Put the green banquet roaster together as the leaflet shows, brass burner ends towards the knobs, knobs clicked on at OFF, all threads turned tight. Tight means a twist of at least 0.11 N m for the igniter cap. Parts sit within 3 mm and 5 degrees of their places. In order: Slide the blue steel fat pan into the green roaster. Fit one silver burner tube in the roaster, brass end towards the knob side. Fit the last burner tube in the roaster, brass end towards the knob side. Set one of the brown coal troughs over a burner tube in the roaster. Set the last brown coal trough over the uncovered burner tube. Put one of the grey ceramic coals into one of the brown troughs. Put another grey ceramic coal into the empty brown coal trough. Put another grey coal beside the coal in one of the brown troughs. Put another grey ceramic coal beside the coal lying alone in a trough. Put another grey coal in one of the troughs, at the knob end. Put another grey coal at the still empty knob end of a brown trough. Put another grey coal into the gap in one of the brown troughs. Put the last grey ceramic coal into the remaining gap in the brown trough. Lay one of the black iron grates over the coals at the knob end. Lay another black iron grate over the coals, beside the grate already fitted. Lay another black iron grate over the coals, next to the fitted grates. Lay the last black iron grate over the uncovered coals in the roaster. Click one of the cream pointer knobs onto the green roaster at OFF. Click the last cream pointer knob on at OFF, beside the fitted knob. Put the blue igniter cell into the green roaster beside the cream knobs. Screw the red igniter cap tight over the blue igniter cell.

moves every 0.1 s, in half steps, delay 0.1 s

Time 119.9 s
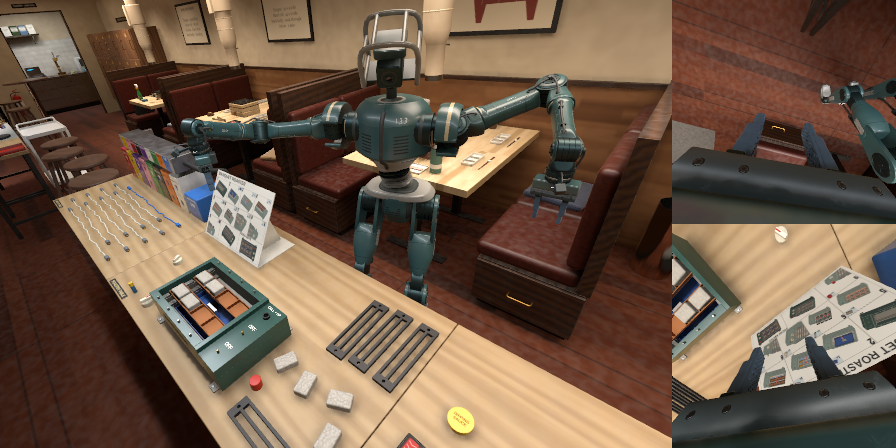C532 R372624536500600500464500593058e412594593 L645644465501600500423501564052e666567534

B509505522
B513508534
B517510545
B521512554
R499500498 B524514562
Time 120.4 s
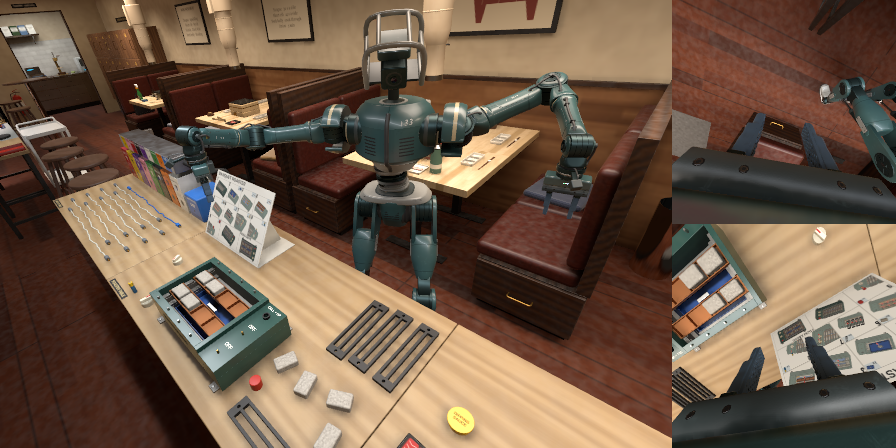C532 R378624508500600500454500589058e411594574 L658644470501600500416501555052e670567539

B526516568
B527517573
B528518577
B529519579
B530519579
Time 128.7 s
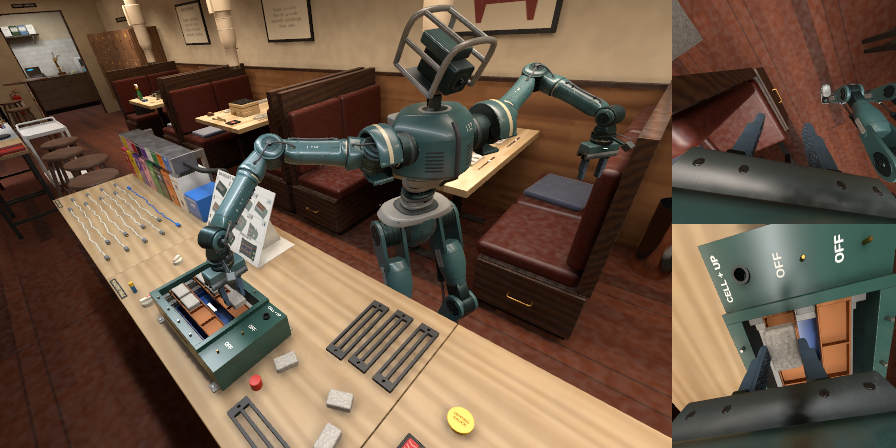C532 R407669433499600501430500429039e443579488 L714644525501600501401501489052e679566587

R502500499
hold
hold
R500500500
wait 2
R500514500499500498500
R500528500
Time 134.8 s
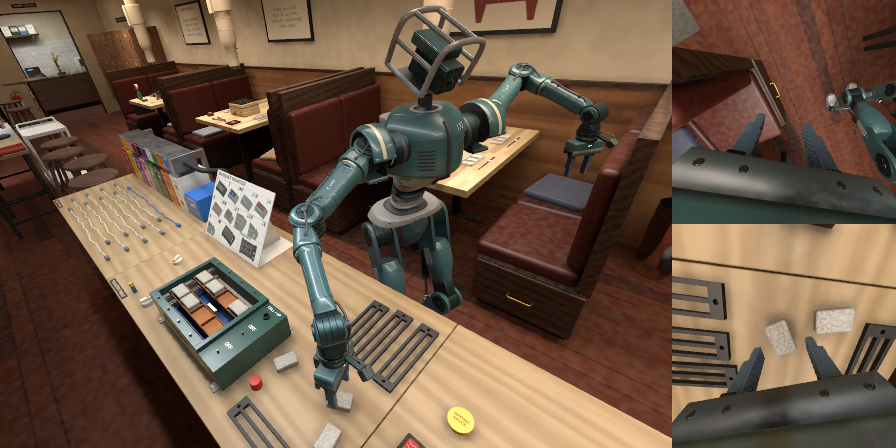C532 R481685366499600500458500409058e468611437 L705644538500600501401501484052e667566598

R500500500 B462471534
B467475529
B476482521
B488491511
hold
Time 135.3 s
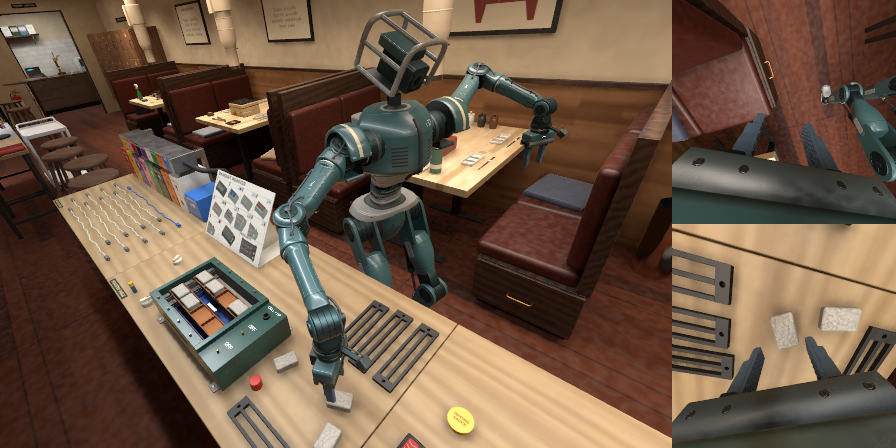C532 R479685369500600499469499405058e459611438 L682644565501600501404501473052e638566621

hold
hold
hold
hold
hold
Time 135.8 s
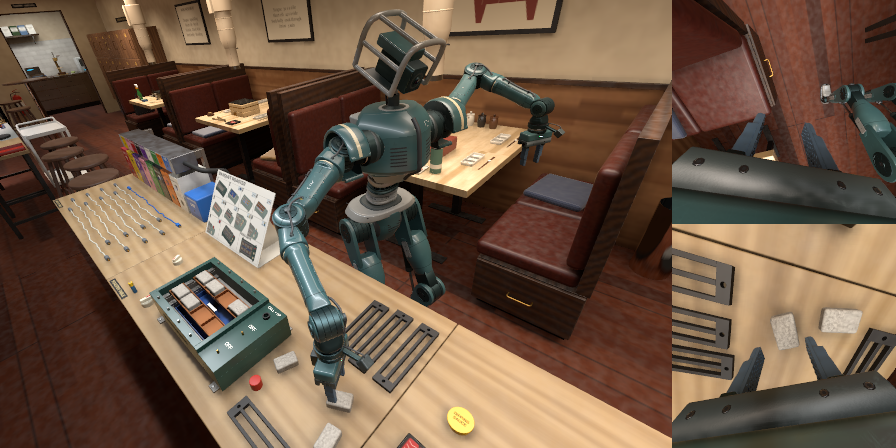C532 R479685369500600499470499405058e459611438 L682644566501600501404501472052e637566622

R502516496
R504532495500498500500
R504548495
R502552496501498502500
R501540497
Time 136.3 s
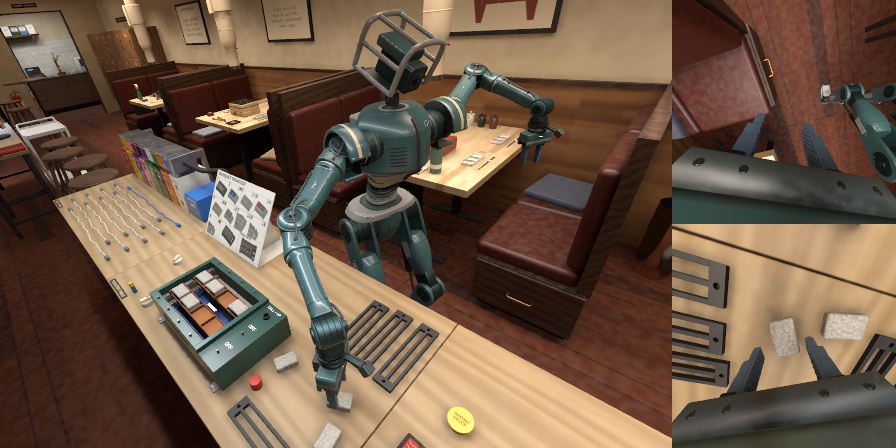C532 R480691368500600500470500404058e462614437 L682644566501600501404501472052e637566622

R501522497
R500510500
R501506502
hold
hold
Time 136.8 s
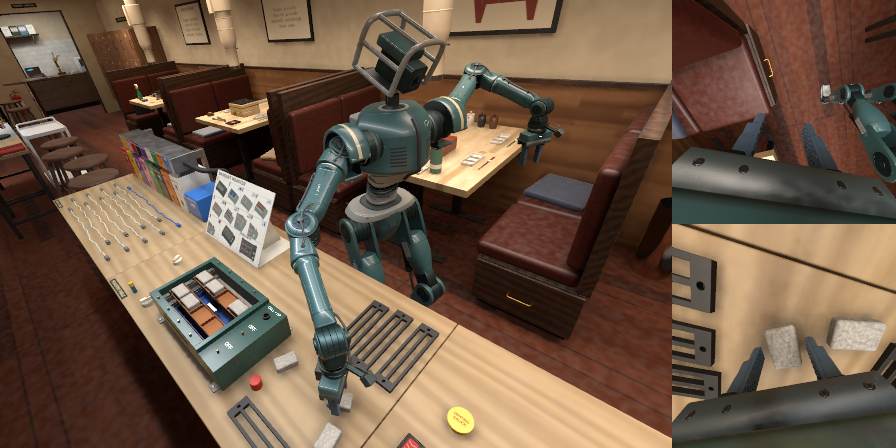C532 R480697368499600500471500404058e466617437 L682644566501600501404501472052e637566622

R499500498500500500473
hold
R502500499
hold
hold
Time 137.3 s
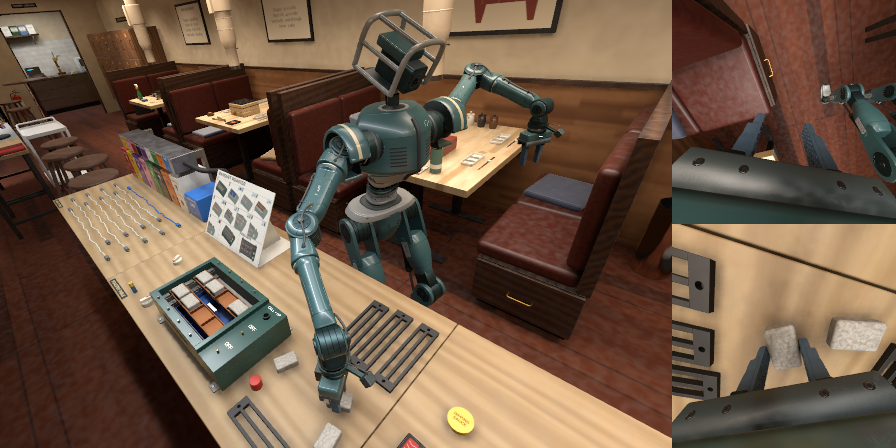C532 R480697368499600500471500404040e466617436 L682644566501600501404501472052e637566622

hold
R500500500500500500492
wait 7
R502500499
hold
hold
hold
R498482501
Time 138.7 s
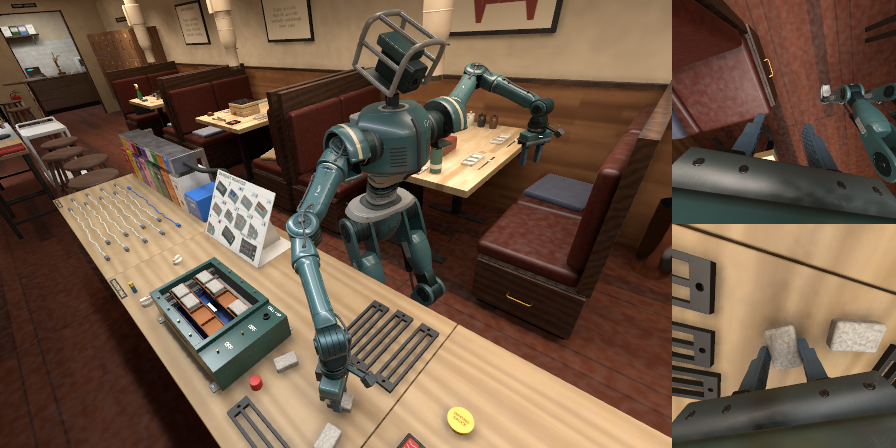C532 R480697367499600500471500404039e467617436 L682644566501600501404501472052e637566622

R492462505500502500500
R467446518500506500500
R440440535500510500500
R415442548499514498500
R401448557502516499500
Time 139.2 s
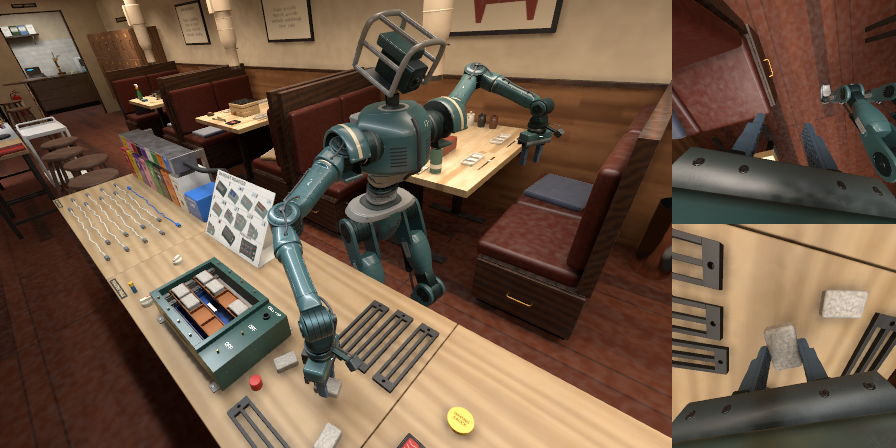C532 R471685372499600499466499406039e455611440 L682644566501600501404501472052e637566622

R394452561502516499500
R394454561502516499500
R393454559500516500500
R393454559500516500500
R392456560502516499500
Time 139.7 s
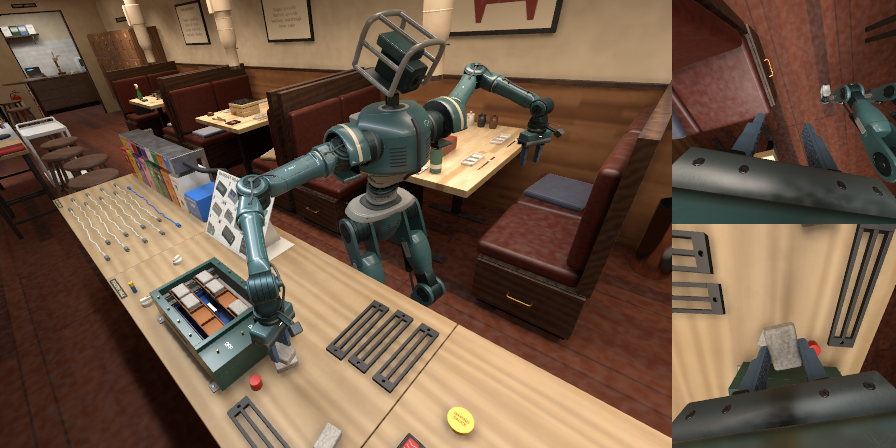C532 R443672389499600499452499412039e433597458 L682644566501600501404501472052e637566622

R394460561503518501500
R393472562501518502500
R388482563500518500500e478466551
R385488562500518500500
R388494563500516500500
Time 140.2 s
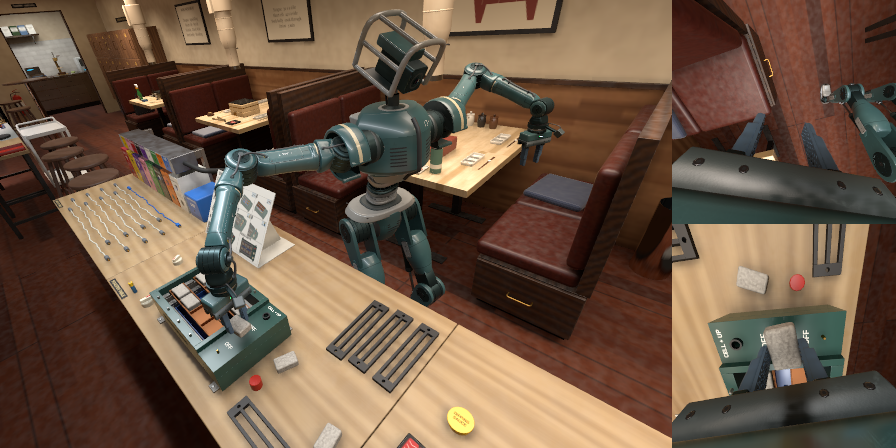C532 R414664405500600500438500421039e424583473 L682644566501600501404501472052e637566622

R399504558501514502500
R415514548501514502500
R446520531
R473520514500504500500
R493516504
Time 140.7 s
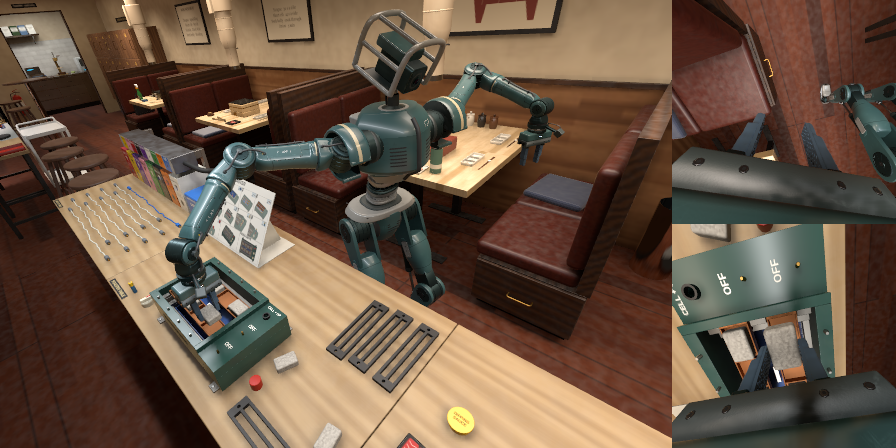C532 R392667418499600500430500428039e422581479 L682644566501600501404501472052e637566622

R500510500
R502504499
R500502500
hold
hold
hold
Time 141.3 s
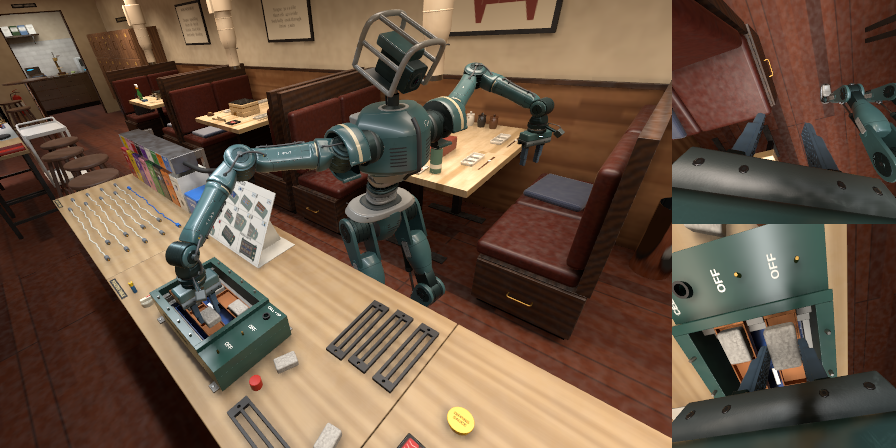C532 R392669418499600500430500429039e422582478 L682644566501600501404501472052e637566622

R500512500
R498528501
R498536501
R500536500
R500526500
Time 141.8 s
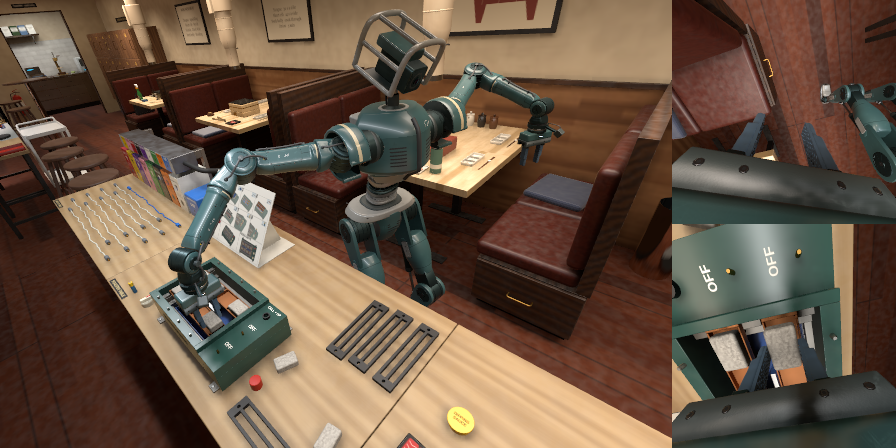C532 R392675418500600500430500429039e423584476 L682644566501600501404501472052e637566622

R500516500
R500508500
R500504500
hold
hold
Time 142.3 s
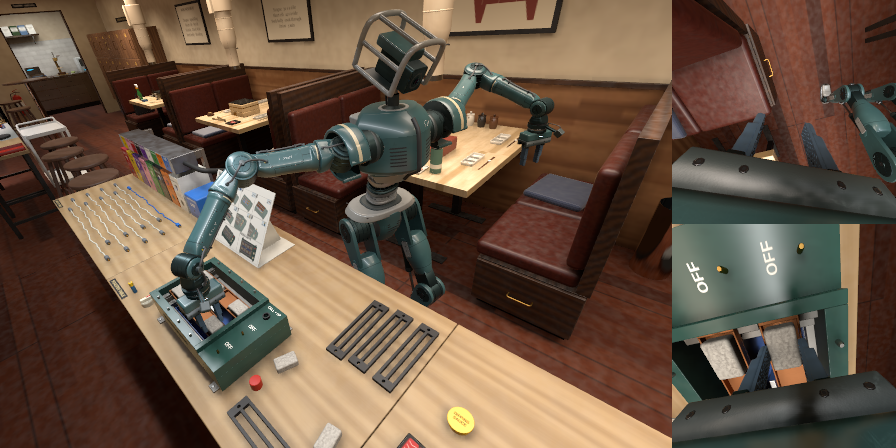C532 R392678418499600500430500429039e424586474 L682644566501600501404501472052e637566622

hold
R500500500500500500513
hold
hold
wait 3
R500480500
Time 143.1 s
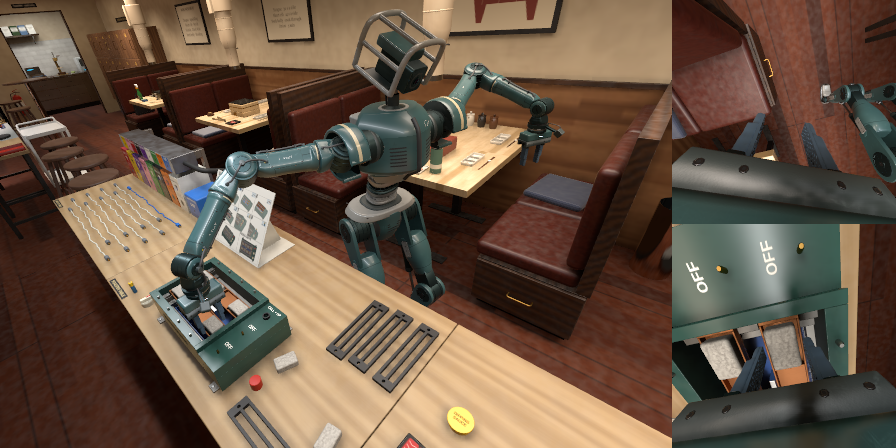C532 R392678418499600500430500429052e424586474 L682644566501600501404501472052e637566622

R500460500
R507450496500496500500e493486526
R521454485501488502506e495490515
R546468460503472505500
R569486441508456509500
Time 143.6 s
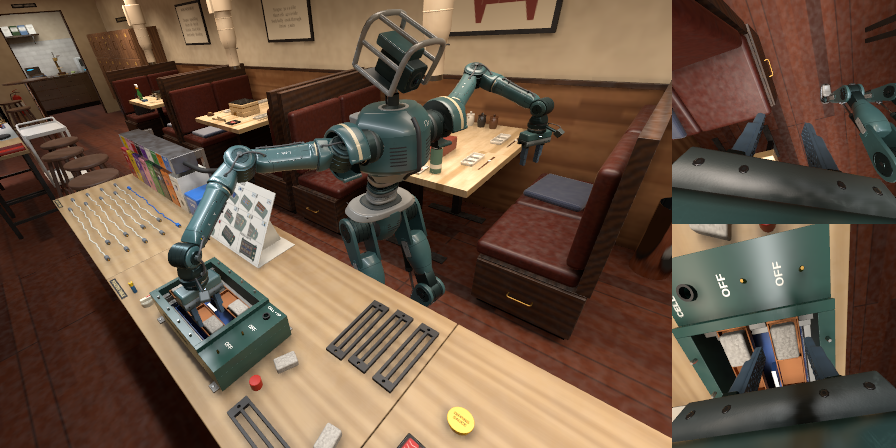C532 R394668416498600501435499424058e422583478 L682644566501600501404501472052e637566622

R588500426507446512500
R594506420506442513500
R595510417504440514500
R592516417504442514500
R592522417501442513500
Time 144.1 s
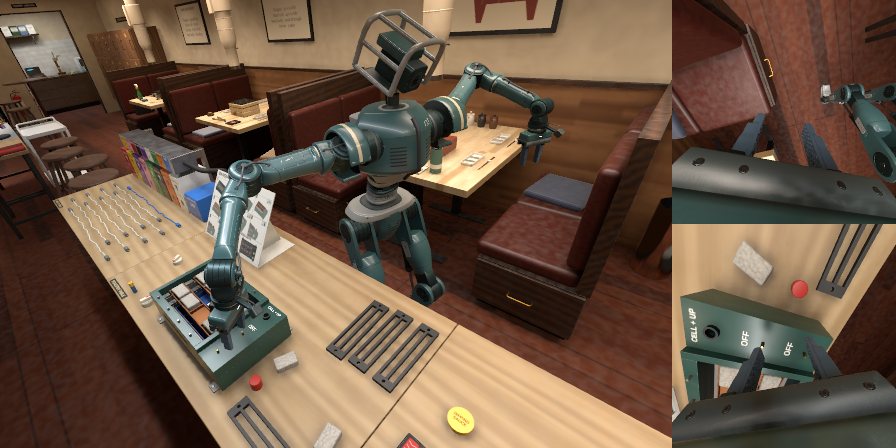C532 R418669395485599502481500402058e427589466 L682644566501600501404501472052e637566622

R592526417498442513500
R592528417497442514500
R594528416497442514500
R594528416495444515500
R594528416494444513500
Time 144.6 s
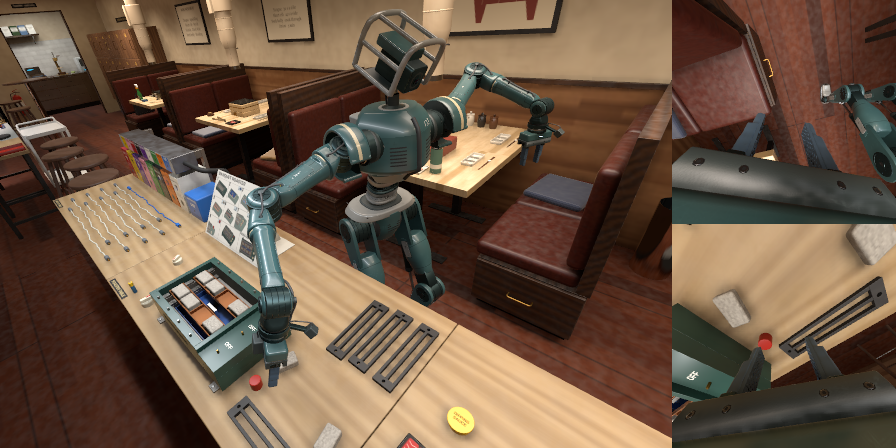C532 R443676372475596491534500406058e441603450 L682644566501600501404501472052e637566622

R594528416493442511500e574526452
R594526416490444511500e577522454
R584522424489450509500e574524463
R571522437493456507500
R549516458493470504500
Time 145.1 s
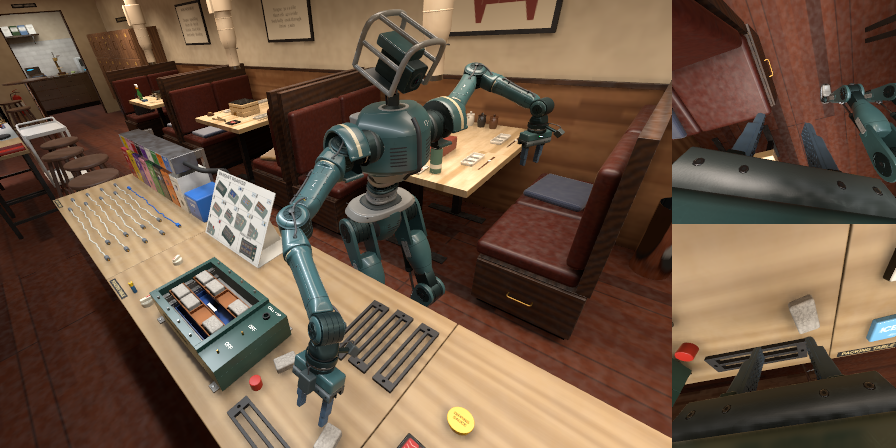C532 R467683351474592472575501434058e461611437 L682644566501600501404501472052e637566622

R527508476495484503500
R511502488498492501500
R506502494
R502502496499498498500
hold
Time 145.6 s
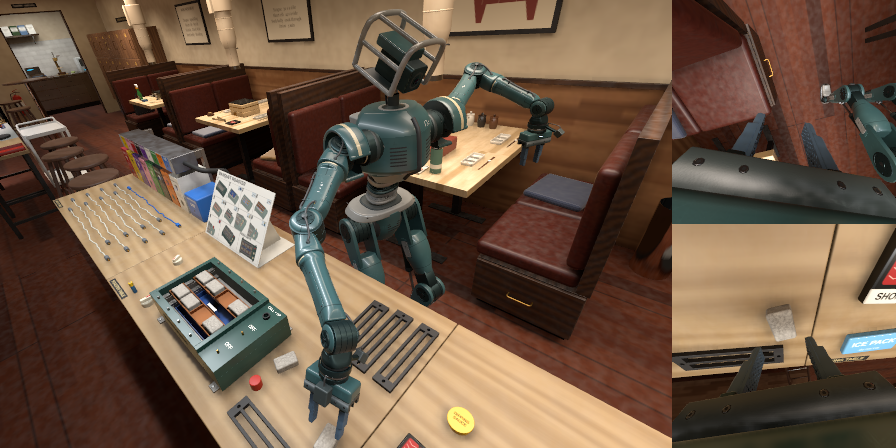C532 R473685346477591467583501444058e470614434 L682644566501600501404501472052e637566622

hold
hold
hold
R500514500
R500530500
R500544500
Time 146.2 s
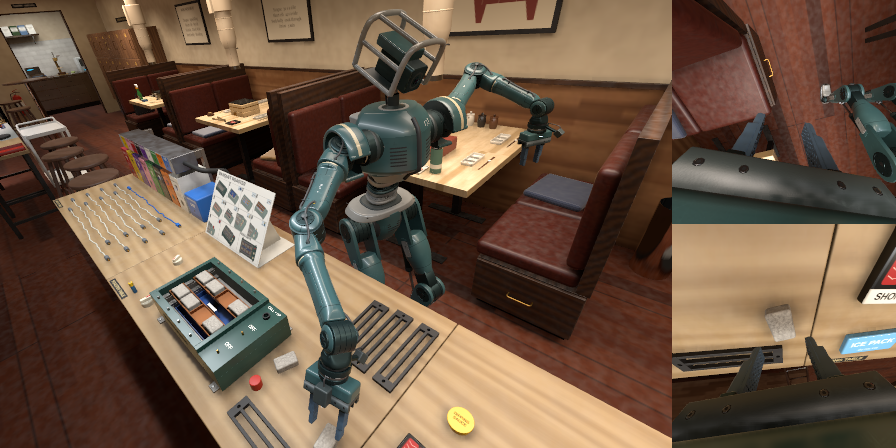C532 R473686346477591466583500444058e470614434 L682644566501600501404501472052e637566622

R499546498501498502500
R499534498
R500520500
R500510500
R500506500
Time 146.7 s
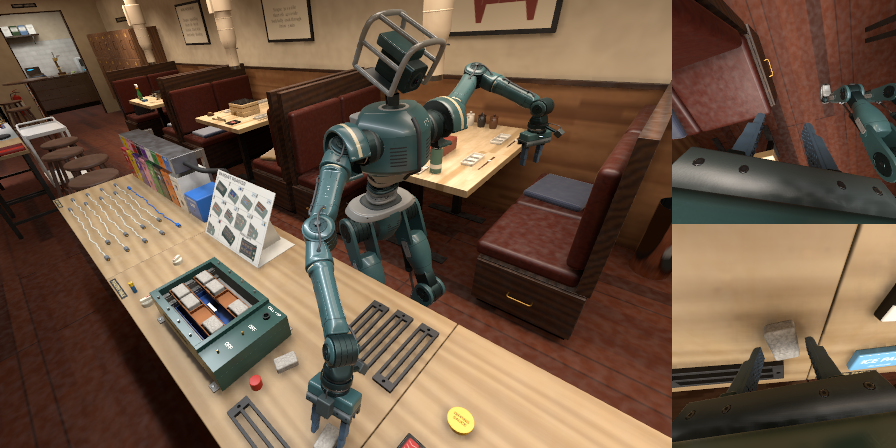C532 R473695345477591466584501445058e477619434 L682644566501600501404501472052e637566622

hold
hold
R500500500500500500473
hold
hold
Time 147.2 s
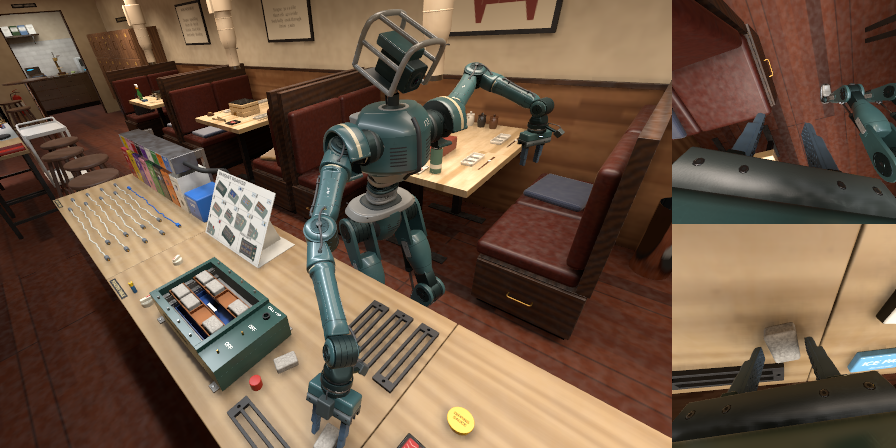C532 R473696345477591466584501445052e478619434 L682644566501600501404501472052e637566622

hold
hold
hold
R500500500500500500492
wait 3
R498482501
R494464506500504500500
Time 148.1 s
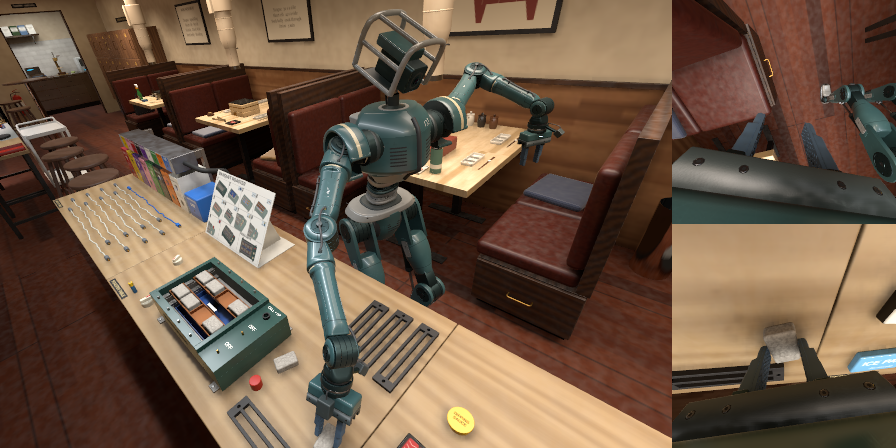C532 R473696345477591466584501445039e478619434 L682644566501600501404501472052e637566622

R478450525499514498500
R458446550500526500500
R437448572500536500500
R426454589500544500500
R420456595500550500500
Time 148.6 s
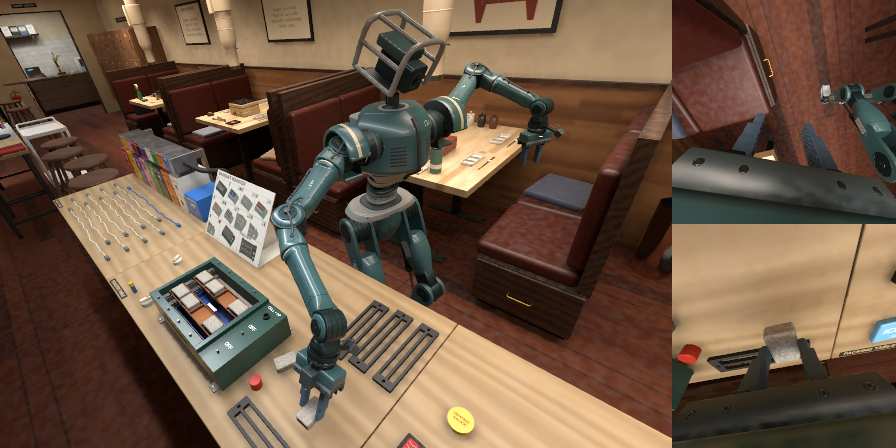C532 R463683357470591471570500429039e458611439 L682644566501600501404501472052e637566622

R421458596502550499500
R421460596502550499500
R421458596502550499500
R421458596502550499500
R421460596500550500500
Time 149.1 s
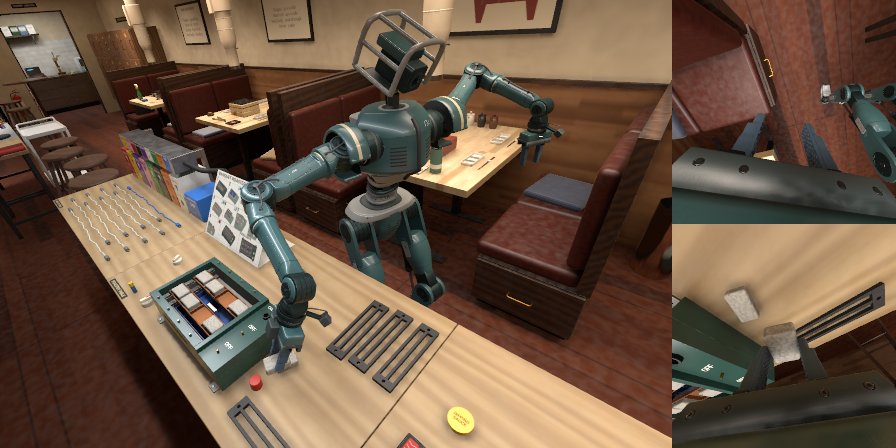C532 R442671383461591487532500405039e436599454 L682644566501600501404501472052e637566622

R420466599501550502500
R421472601503550501500
R421482601502552499500e467456568
R420492602500552500500
R421498601500552500500
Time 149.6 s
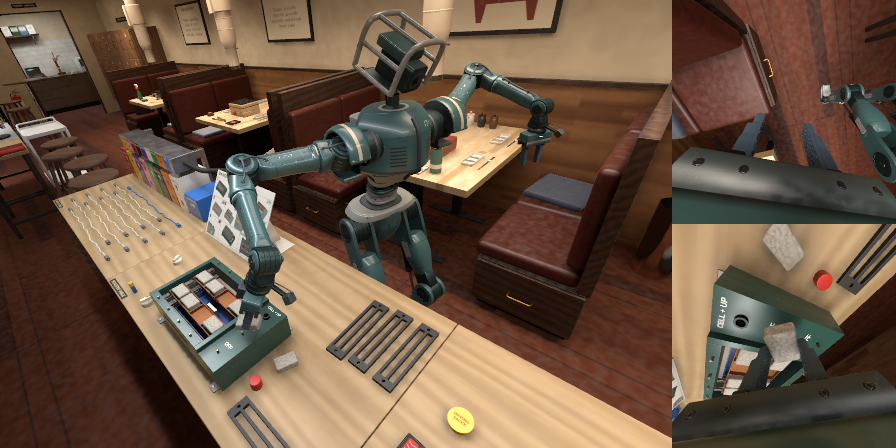C532 R421664410459591506485500401039e425586471 L682644566501600501404501472052e637566622

R421500601502552499500
R423506600502552499500e489468554
R424512597500550500500e490480549
R434514583500542500500
R450514567500534500500
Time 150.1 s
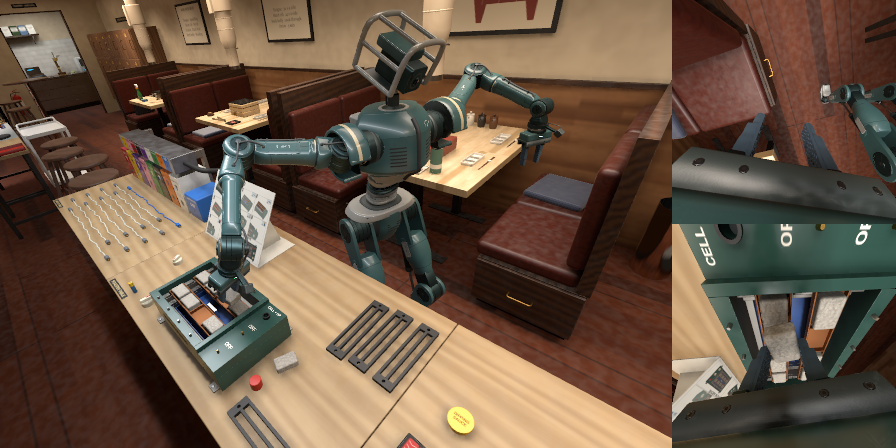C532 R400666436466591523442500419039e421577486 L682644566501600501404501472052e637566622

R468510543501522502500
R480506524501512502500
R490502511500506500500
R496500505
R499500503500502500500
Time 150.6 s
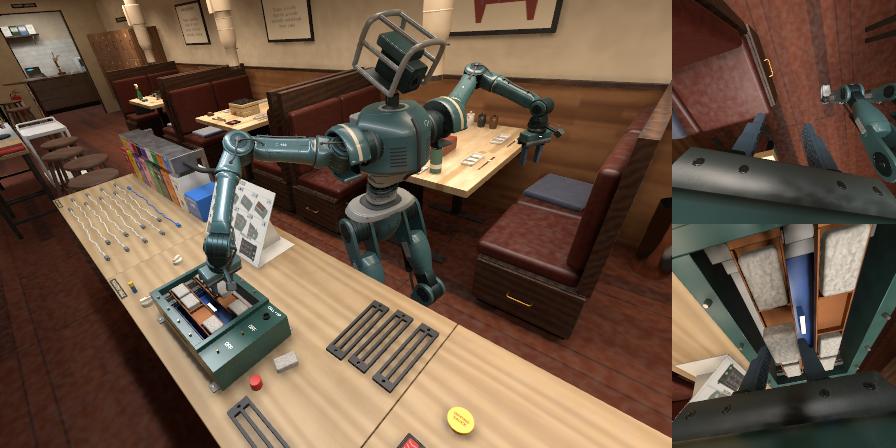C532 R394668445470591528430499429039e421575490 L682644566501600501404501472052e637566622

hold
hold
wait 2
R500514500
R501528502
R503536501
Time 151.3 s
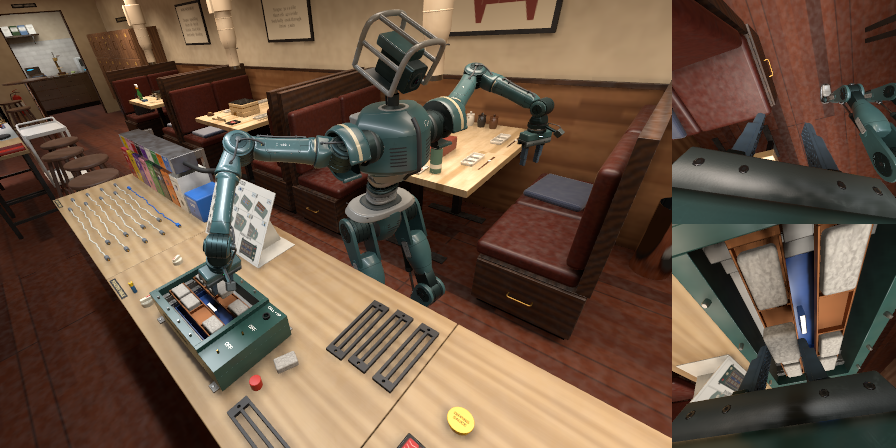C532 R394669445470591529429499429039e421575490 L682644566501600501404501472052e637566622

R503536501
R501528502501502502500
R500516500
R500508500500500500500
R500504500
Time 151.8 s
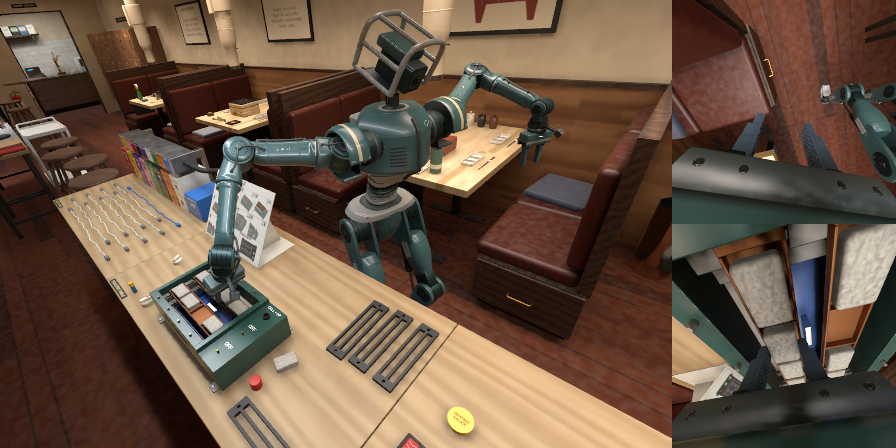C532 R394677446470591529429499430039e421578485 L682644566501600501404501472052e637566622

hold
hold
R500500500500500500513
hold
hold
hold
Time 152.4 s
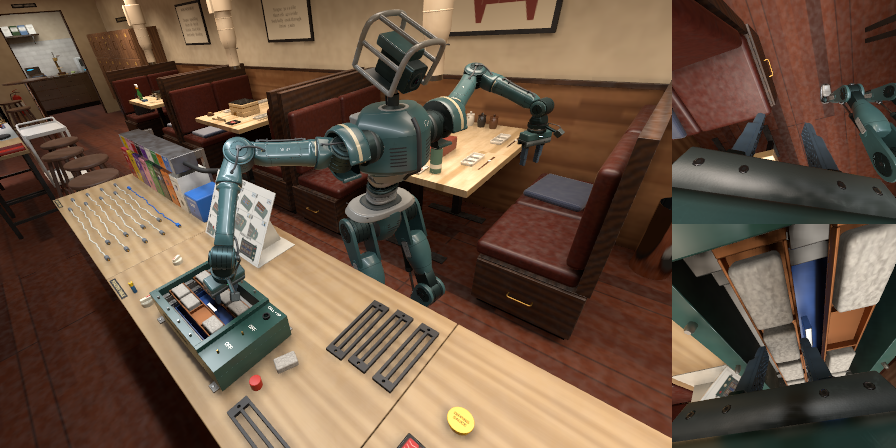C532 R394677446470591529429499430050e421578485 L682644566501600501404501472052e637566622

hold
hold
R500480500e497498514
R502462499
R507452493499494498500
R517452482496486498506
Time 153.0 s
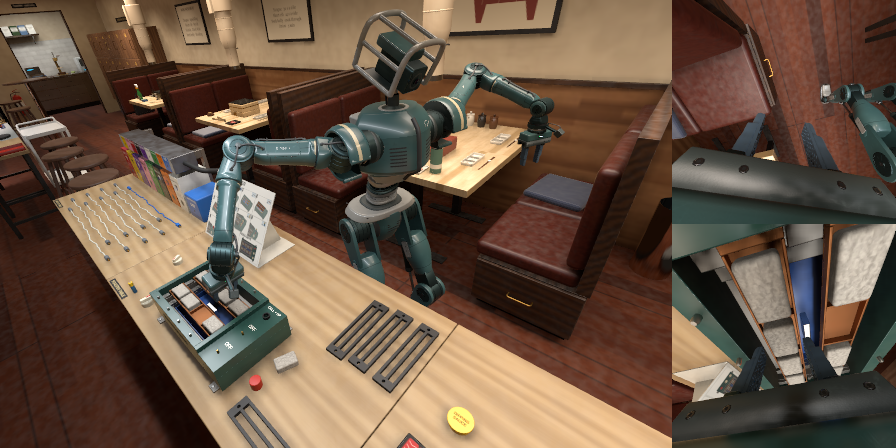C532 R394673446470591529429499430052e421577488 L682644566501600501404501472052e637566622

R542468455493470493500
R567484430492452486500
R584498412490442480500e499518484
R591506408489438479500e500526477
R594510406492434479500e503532463
